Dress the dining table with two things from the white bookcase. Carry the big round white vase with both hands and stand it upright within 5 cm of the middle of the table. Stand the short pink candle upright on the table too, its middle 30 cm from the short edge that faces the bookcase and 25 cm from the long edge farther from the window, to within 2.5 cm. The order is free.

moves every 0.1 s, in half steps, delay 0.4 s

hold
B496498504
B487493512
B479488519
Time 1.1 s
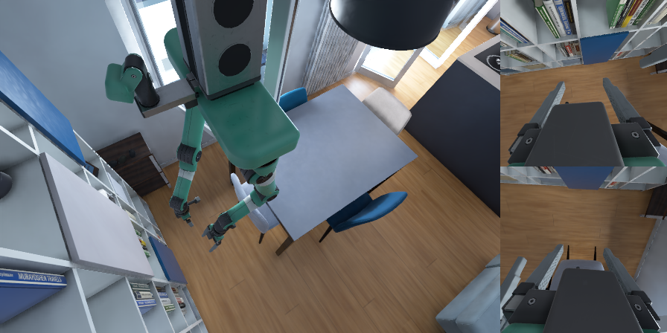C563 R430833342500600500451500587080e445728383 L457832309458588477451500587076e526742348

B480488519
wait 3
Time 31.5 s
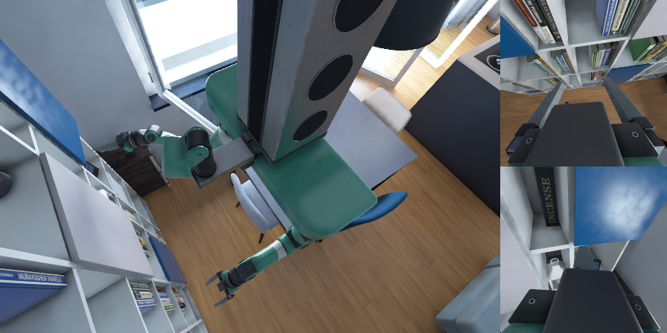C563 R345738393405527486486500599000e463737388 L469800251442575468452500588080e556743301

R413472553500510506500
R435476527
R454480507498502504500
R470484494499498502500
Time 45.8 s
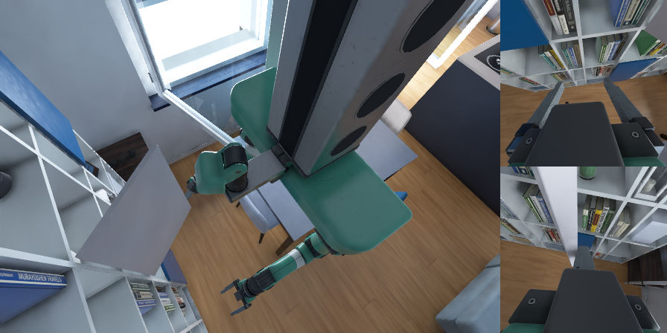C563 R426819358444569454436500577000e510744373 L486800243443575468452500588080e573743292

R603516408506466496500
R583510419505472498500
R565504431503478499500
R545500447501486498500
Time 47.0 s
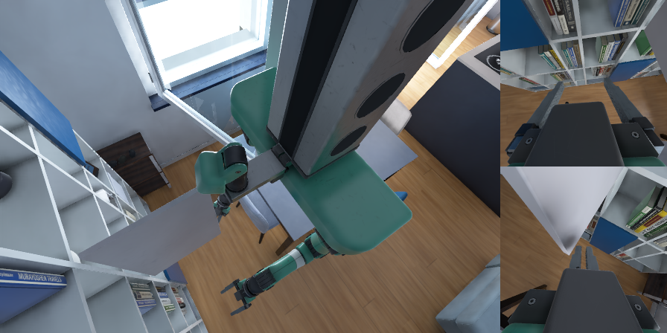C563 R463827329465576446415500553008e530742378 L486800243442575468452500588080e573743292

R403376510480532522512
R409366506479530524500
R416360504479528526507
R429354503479524530500
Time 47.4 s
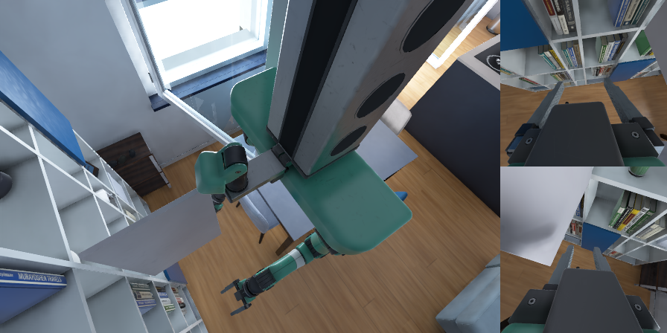C563 R450816334452572450428500569046e531741376 L486800243442575468452500588080e573743292

R442348504478522532507
R453342504479518535500
R457340504479518535506
R459340505479516535500
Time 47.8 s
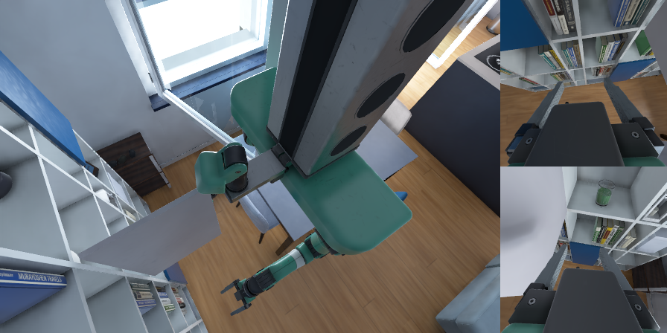C563 R435796336436560453441500581065e532741376 L486800243442575468452500588080e573743292

R464346505479516535500
R468370504483514530500
R477400504486510523500
R487438501492506514500
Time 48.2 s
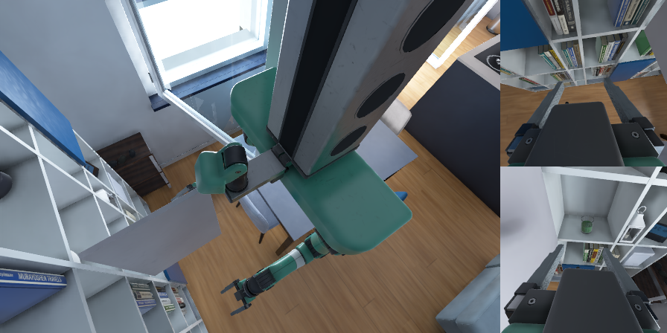C563 R426772337421542455450500587078e534740376 L486800243442575468452500588080e573743292

hold
hold
hold
hold
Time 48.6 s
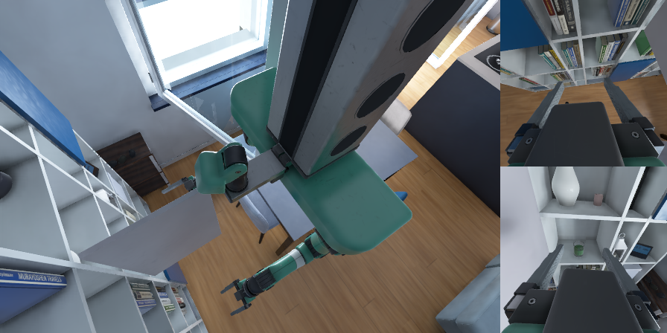C563 R421750337412525458457501590078e534741377 L486800243442575468452500588080e573743292

hold
R508512490503494497500 L504498517500504500500
R520524478504486495500 L506496537500510500500
R537542463508474490500 L512496570501518498500
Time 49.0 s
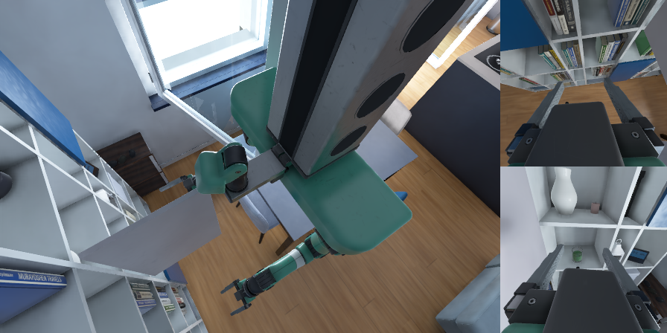C563 R420746337411521459458501591078e534741377 L486800243442575468452500588080e573743292

R550554451510464487500 L516494597501526498500
R558562442513456484500 L518492615501534498500
R564562438513454484500 L519490622502538501500
R563558437512456486500 L520488621502540501500
R559548440510464487500 L521488617502540501500
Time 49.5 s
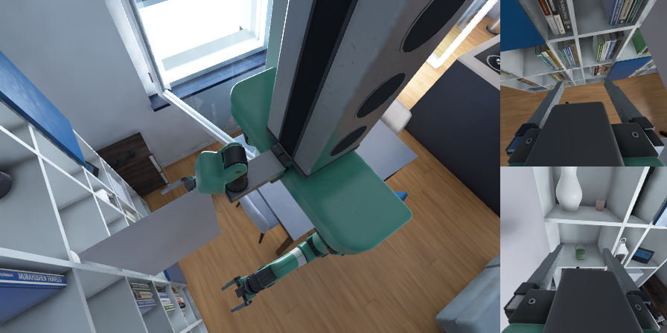C563 R422749335414524454453500588078e535740377 L486799247441575471455500589080e576743293

R551534443506474492500 L523488613503540499500
R544520447504486495500 L524490609503540499500
R538508451 L528490605503540499500
R532502455 L530490601500540500500
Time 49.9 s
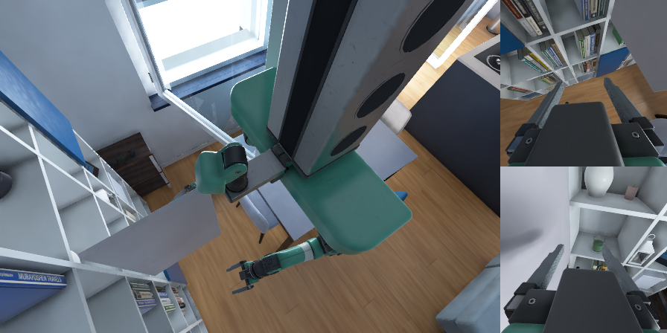C563 R432759325429535438434499575078e535740377 L489798266437576482473500596080e586741294

R527500459500498500503 L531490597500540500500
R521498465 L532492595500540500500
R515498474 L534492592502540501500
R509498482498500499500 L538492587503540499500
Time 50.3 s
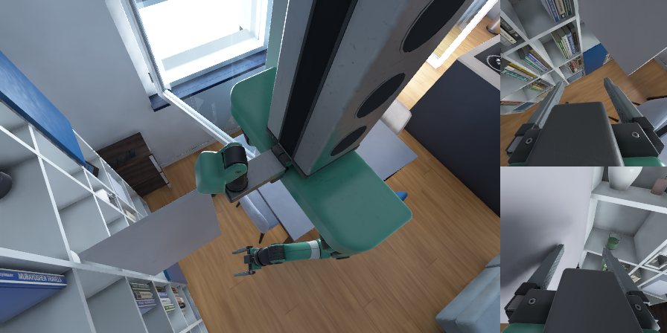C563 R439763317438539432426500568078e535740380 L493796283436576496494500600080e593739289

R501504503499506497500 L539492585503540499500
R494512526500512496500 L542492582501540498500
R482526560501522492500 L545494581500540500500
R473536588501532487497 L546496577500540500500
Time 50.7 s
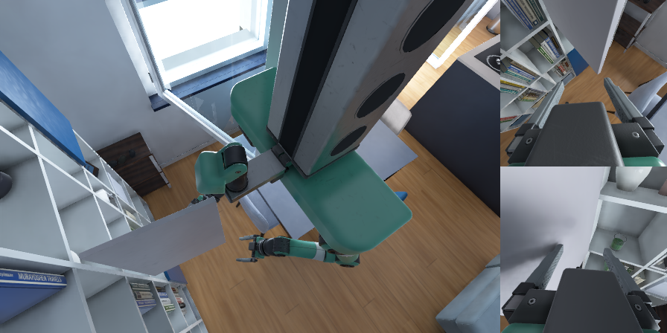C563 R443763311438539432426499567080e533740385 L498795298436576509515501599080e597737282

R465544611501540483500 L547496575500540500500
R462548625501546481495 L548496572500540500500
R461550631501548481500 L551498571501540498500
R460552635501548481500 L551498566503538499500
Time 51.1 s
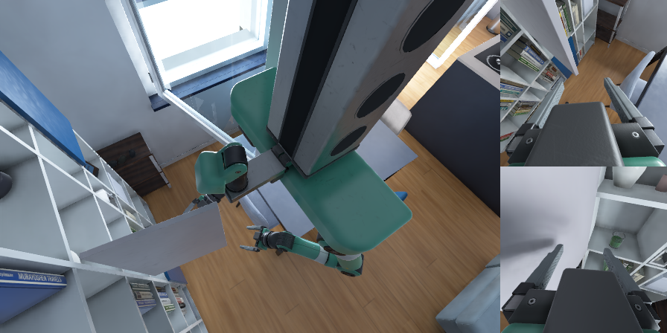C563 R442765314435540435430501571080e535739386 L505793311440577523536500593080e598735275

R461554637501548481500 L544498555503532499500
R461552637502550479497 L535498542502524501500
R463554638504550480500 L522500526500514500500
R464552636504550480500
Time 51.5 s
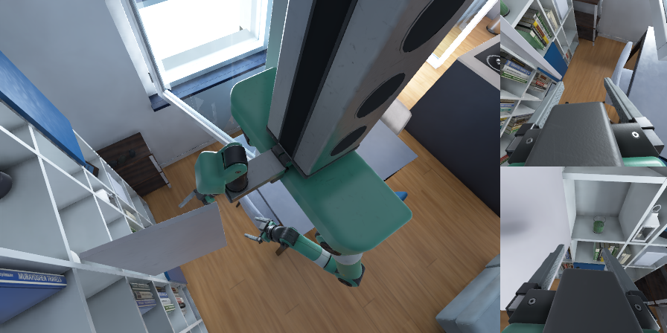C563 R437772332427547451448507585075e540738381 L512793322446577535556501583080e595735267

R465552633503548482500
R468548625503544482500
R475538604502538486500 L500500500
R481528579501528487497
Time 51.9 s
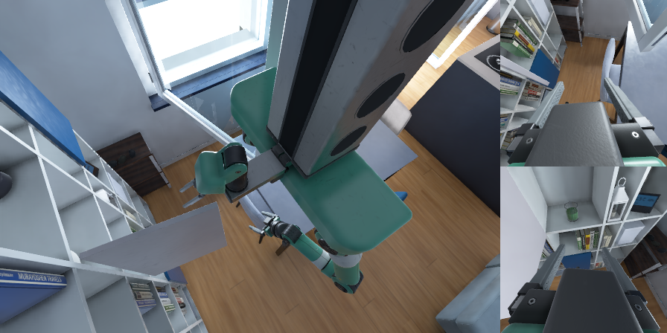C563 R431780353422555471472511595072e539739373 L518792330452576543567500574080e592734263

R488518549501518492497
R494510526502510496497
R498504510501504498497
hold
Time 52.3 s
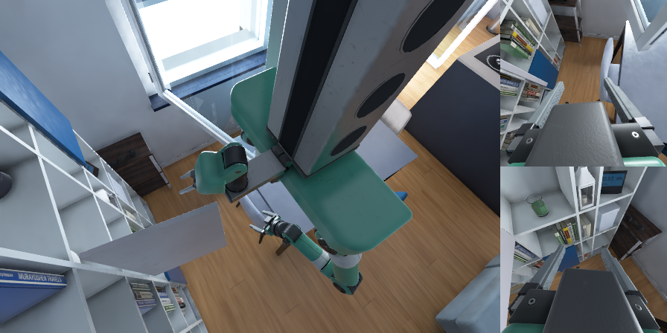C563 R425788372423563490497511599072e533741369 L519793331453577544568500573080e592735262

hold
hold
hold
hold
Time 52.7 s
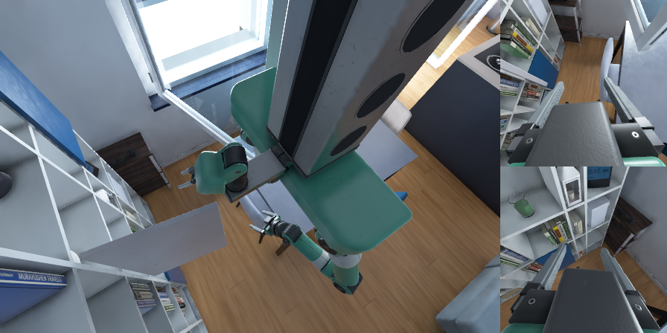C563 R424790378424565496505511599069e530742368 L519793330453577544568500573080e592735262

B501498502
B503491506
B507480511
B511469517
B515459523
B517451528
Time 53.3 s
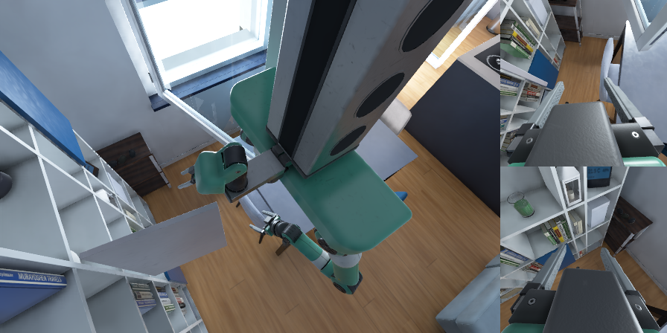C563 R424790378425565496504511599069e530742368 L519793331453577543568500574080e592735263

B520445532
B522441535
B523438536
B524437536
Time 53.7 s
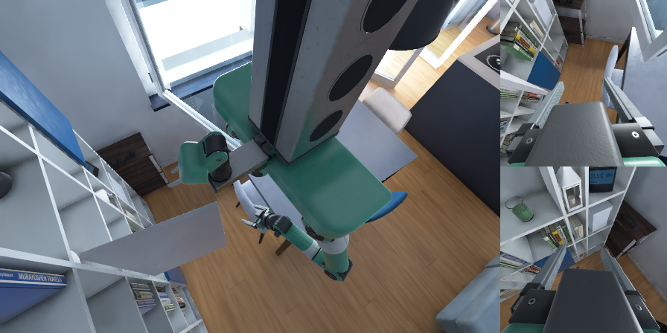C563 R409790381425565492499511599069e518742376 L507793339450577541563500577080e585735273

B524437536
B523440535
B520445533
B518451529
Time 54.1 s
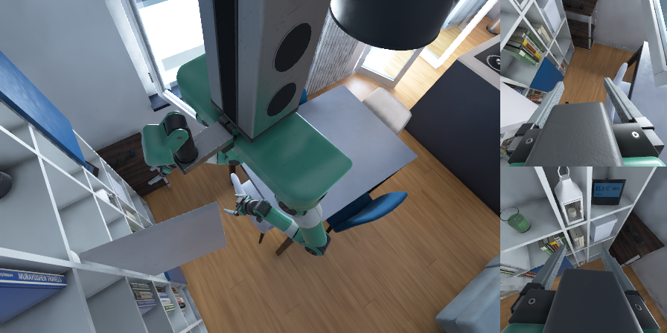C563 R383790384426565484489511599069e492742389 L484793352446577535555500583080e569735294

B515458524
B512467519
B508477513
B504488507
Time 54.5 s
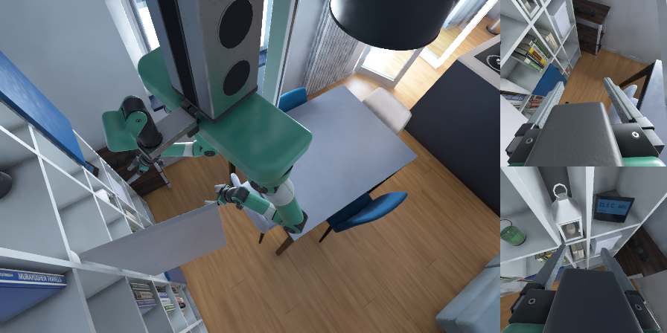C563 R356790383428565477479511597069e464742400 L460793362443577530546500589080e551735313

hold
hold
hold
hold
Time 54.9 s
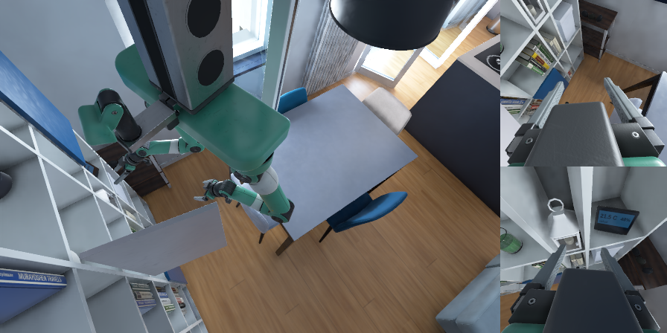C563 R343790382429565473474511596069e447742406 L448793366442577527542500591080e539735324

hold
R503496499505498504500 L486498498503496503500
R505492498510494508500 L467494495505494509500
R508484497520488519500 L435486489511488520500
R510474496528484527497 L408476482516484528500
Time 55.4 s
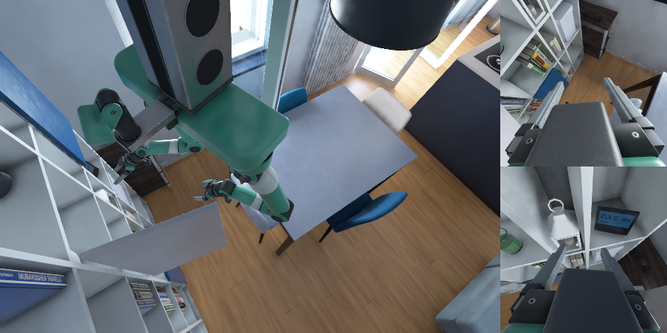C563 R343790382429565473474511596069e447742406 L448793366442577527542500591080e538735324

R510462496535482536500 L389464476518482535500
R507452492538480539500 L378450470517482542500
R503442488538480544496 L380436466515484547500
R500436485538478546496 L384424467514488551500
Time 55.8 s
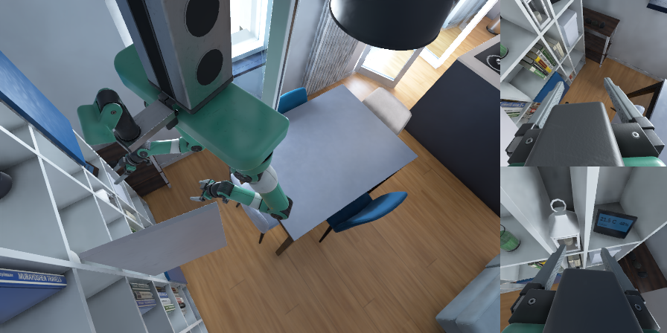C563 R344788382427563474470503595069e448741407 L442791366436572527538499592080e538735327

R499430480537478547500 L390410472510492554500
R499424476537478547500 L395398476510494556500
R499416465535478551500 L402384471506490559500
R501408455533476552500 L407376458504486560500
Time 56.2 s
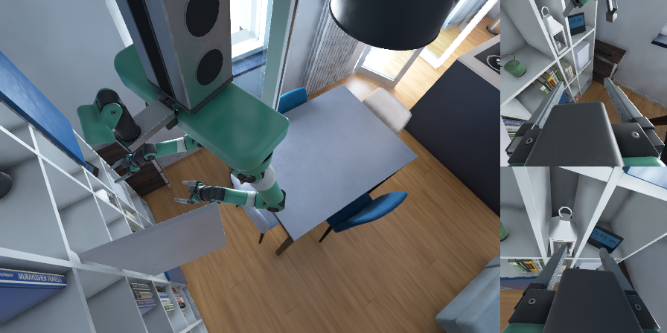C563 R345781381417551478462477590062e454739411 L423784362420553527531497595080e533738335

R510406439530470553500 L415380437501478555500
R518408423528464553497 L422388421497470549500
R533420410530458549497 L430404407497464538500
R542436403529456544497 L437416401497460529500
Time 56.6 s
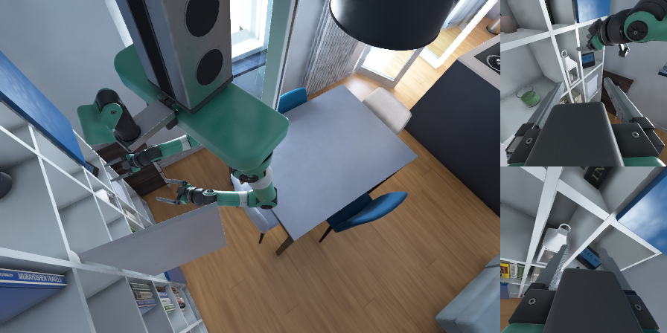C563 R345769377408533476462449577062e456738416 L406767358407524526527501596080e525741339

R551454402532454539500 L442424398497460523500
R553470407533454535500 L448424399496460520500
R552480415536456534500 L456420397499460519500
R548486425536460534500 L463416394499458519500
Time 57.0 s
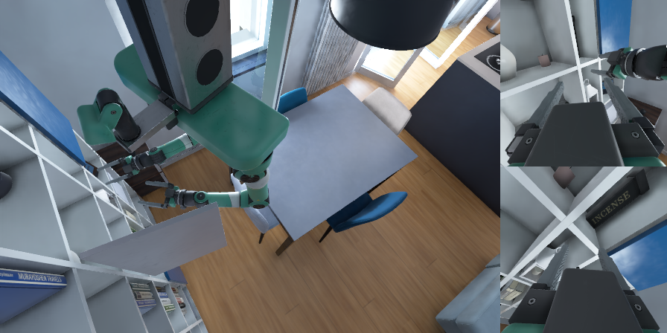C563 R348755365408512462466428560059e455737421 L394750345401500511511507599080e517743340

R543484427533462535500 L473414392501456518500
R537478425530462538500 L480414390503454514500
R533470419528460542500 L486420391504454510500
R529464413525460545500 L492430393508456506500
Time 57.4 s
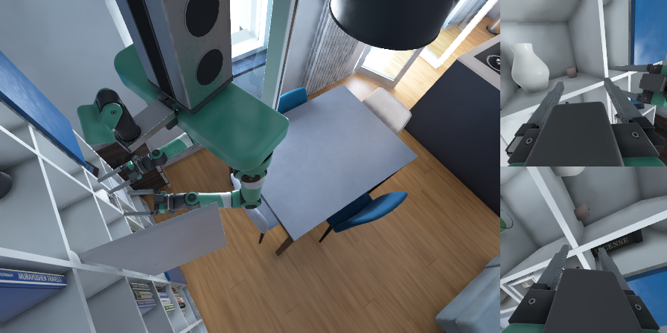C563 R356750351419504442469412537059e454737423 L386738329401488489488508599080e509744340

R527460412520458541500 L495444401512460498500
R525460408512458533500 L495458412515464491500
R524464410510456523500 L489476431518472483500
R519470413507458516500 L482490454521482476500
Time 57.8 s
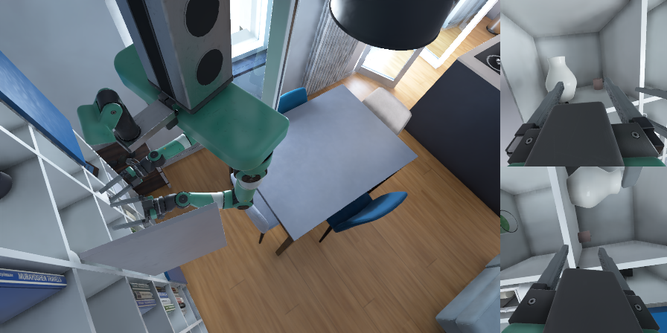C563 R362746338432499427484403516059e452738422 L382725312408481466464505593080e501744340

R509478415507468509500 L470498477519490475500
R494486415507482505500 L455498488514492476500
R467490411506498502500 L432488481509490484500
R443492407503512499500 L414478463504484491500
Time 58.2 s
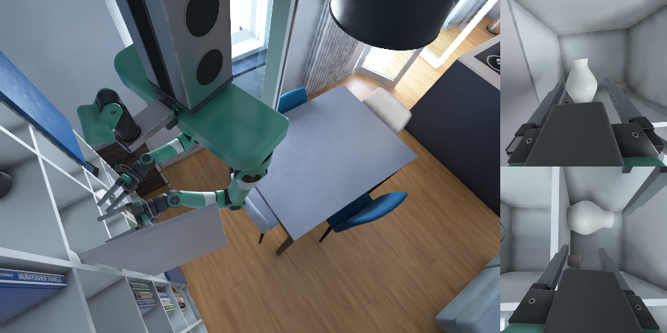C563 R366740324451495413499400507059e445741416 L381718298416489448447500585080e492743338

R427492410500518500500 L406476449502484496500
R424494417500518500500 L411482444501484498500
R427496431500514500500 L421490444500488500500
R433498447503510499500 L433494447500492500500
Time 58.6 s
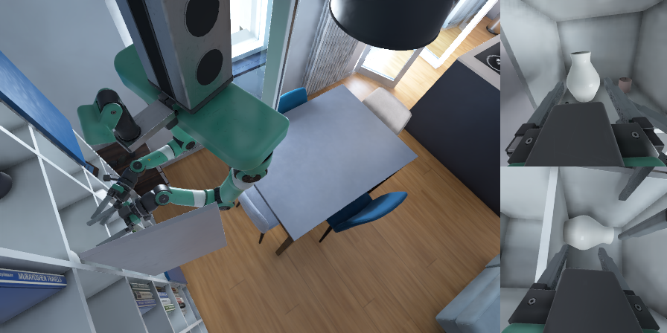C563 R364738310460497409502400503059e435743409 L373717295418503443442500582080e482740337

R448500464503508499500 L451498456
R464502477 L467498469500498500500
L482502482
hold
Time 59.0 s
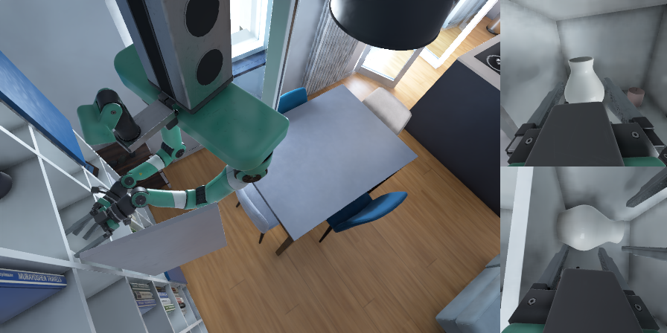C563 R352737297452496413502400503059e423744398 L359714286423503436436500577080e465732335

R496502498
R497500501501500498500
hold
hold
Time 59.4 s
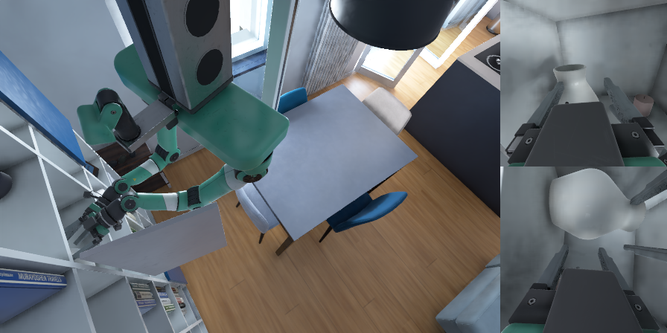C563 R346737293449498414501400502059e418742392 L354713281425503434434501575080e459728332

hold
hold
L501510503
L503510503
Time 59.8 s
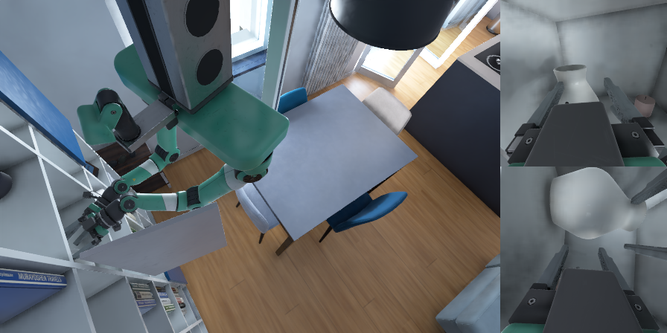C563 R346737293449498414501400502059e418742392 L354713281425502434434501575080e458727332

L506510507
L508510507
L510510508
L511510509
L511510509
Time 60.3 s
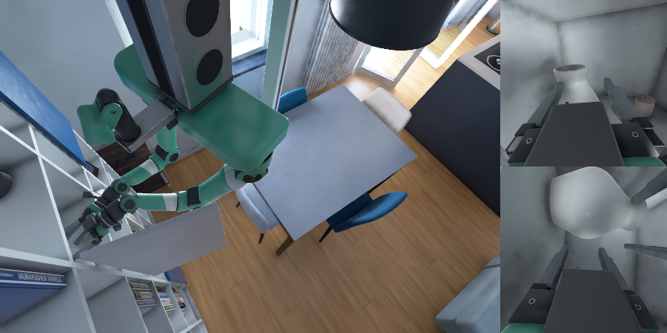C563 R346737293449498414501400502059e418742392 L354713281425502434434501575080e459728332

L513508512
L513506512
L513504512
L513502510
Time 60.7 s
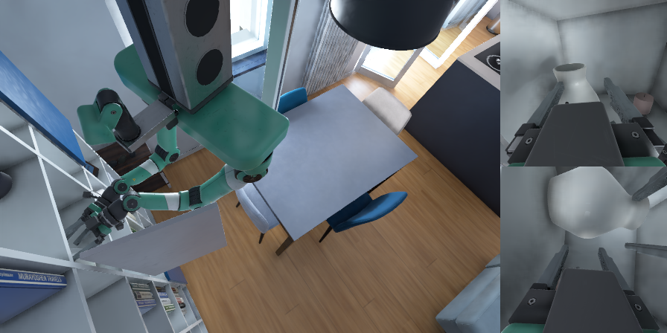C563 R346737293449498414501400502059e418742392 L356714282425503434434501575080e460729333

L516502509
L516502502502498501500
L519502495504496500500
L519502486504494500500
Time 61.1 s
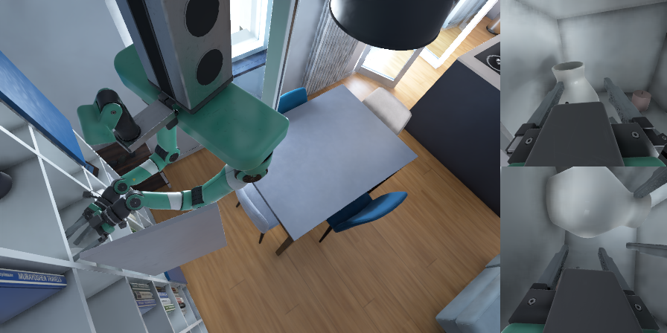C563 R346737293449498414501400502059e418742392 L358715284424503435435500576080e462730333

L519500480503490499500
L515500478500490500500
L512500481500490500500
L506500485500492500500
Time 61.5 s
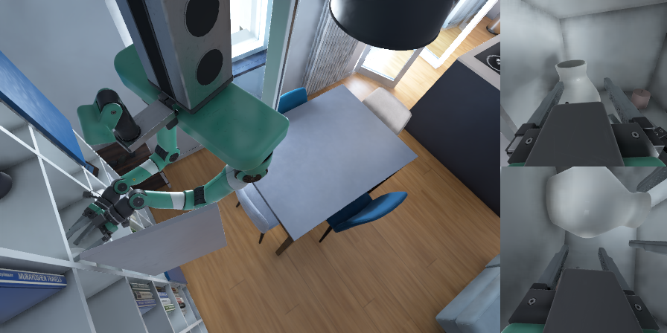C563 R346737293449498414501400502059e418742392 L361715284425504434434499575080e464732334

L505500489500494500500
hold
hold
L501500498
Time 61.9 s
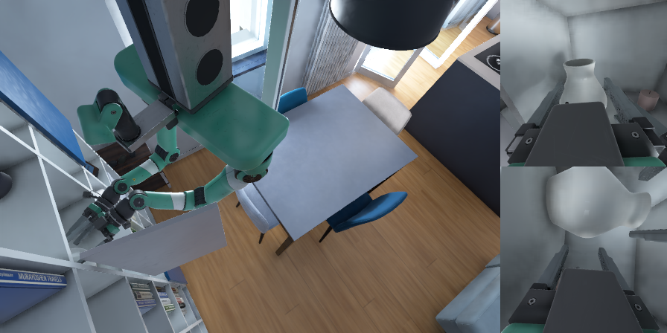C563 R346737293449498414501400502059e418742392 L363715281429505430430499571080e464732334

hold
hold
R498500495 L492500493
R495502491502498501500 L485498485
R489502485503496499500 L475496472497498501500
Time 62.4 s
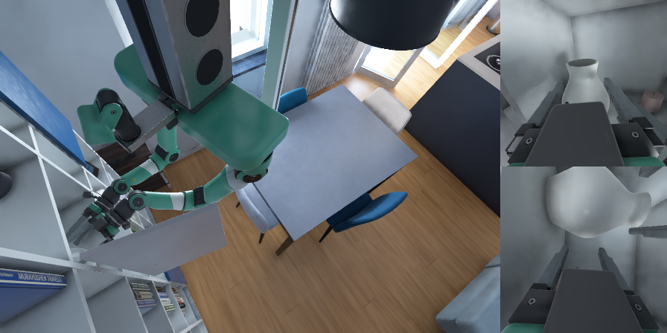C563 R346737293449498414501400502059e418742392 L364715280430505429429499570080e464731334

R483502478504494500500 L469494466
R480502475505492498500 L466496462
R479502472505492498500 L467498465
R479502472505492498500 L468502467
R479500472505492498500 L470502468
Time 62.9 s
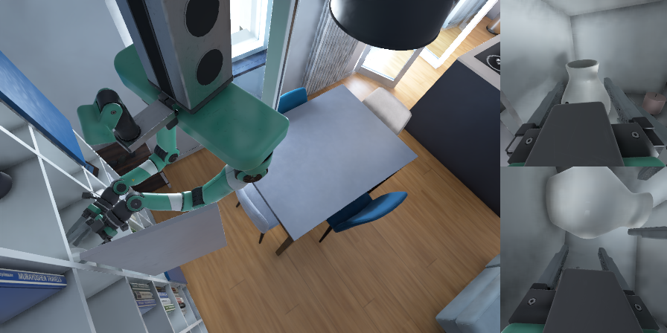C563 R345737292450499413501400501059e417742391 L362715278430505429428499570080e462730333

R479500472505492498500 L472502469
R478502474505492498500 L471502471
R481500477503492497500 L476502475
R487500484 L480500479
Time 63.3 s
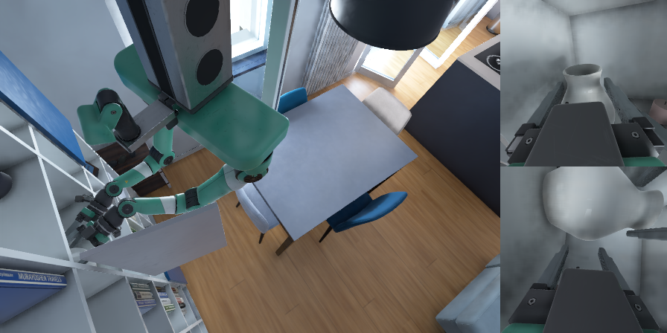C563 R342737288454502411500400498059e412740387 L356715272431504428428500569080e457726330

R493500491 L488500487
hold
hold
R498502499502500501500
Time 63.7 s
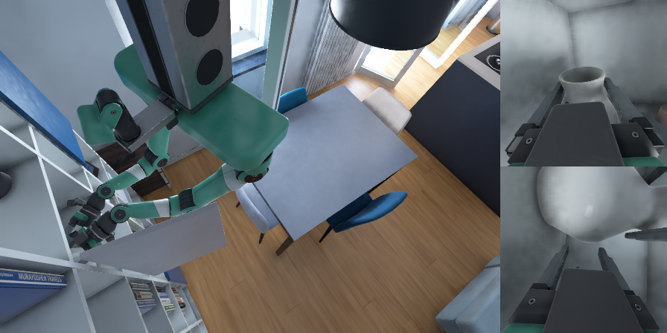C563 R339738284458504409499400496059e408738383 L352715267431504428428499569080e453722327

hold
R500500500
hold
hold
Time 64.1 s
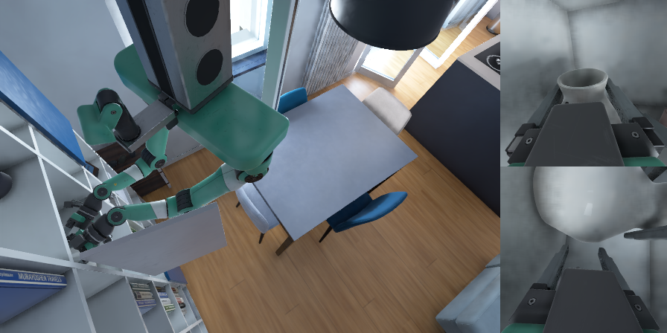C563 R338738282459505409498400496059e406737382 L350715265431504428428499569080e452720326

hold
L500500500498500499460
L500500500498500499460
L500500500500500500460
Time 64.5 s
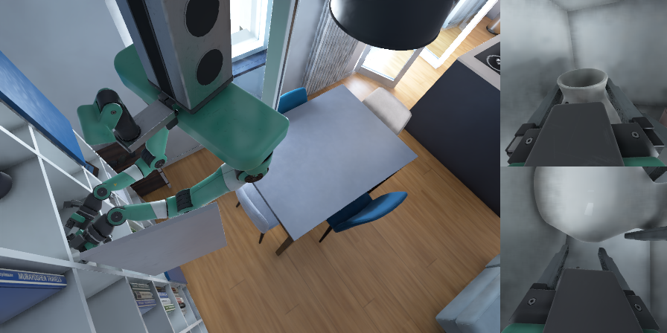C563 R338738282459506409498400495059e406737382 L350715265431504428428499569080e452720326

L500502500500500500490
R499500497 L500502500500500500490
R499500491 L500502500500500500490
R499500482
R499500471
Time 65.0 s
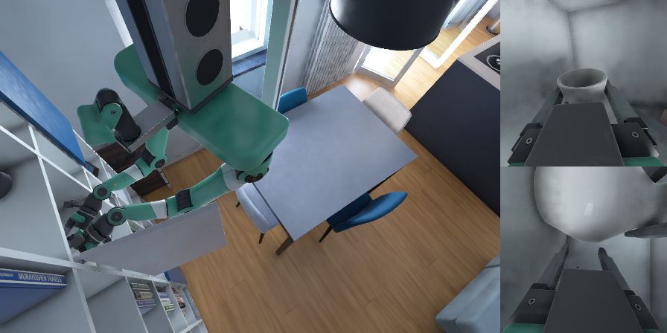C563 R338738282459505409498400495059e406737382 L350715266431503428428500569071e451720326

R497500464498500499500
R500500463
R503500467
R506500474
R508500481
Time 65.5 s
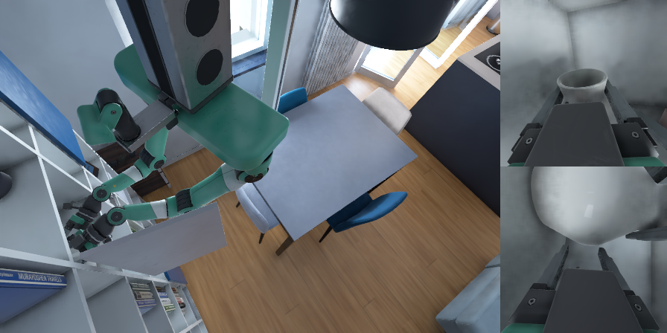C563 R338738280459505409498400495059e405736380 L350715266431503428428500569071e451720326

R508500486
R509500489
hold
hold
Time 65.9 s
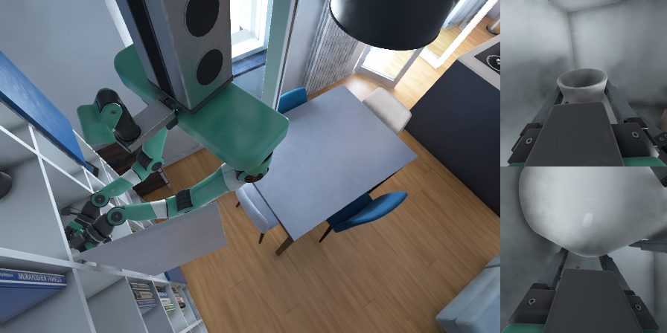C563 R338738275459505409498400496059e404734377 L350715266431503428428500569071e451720326

hold
R508500497 L498498504
R510496497 L500494506
R514490503502498501500 L501488513
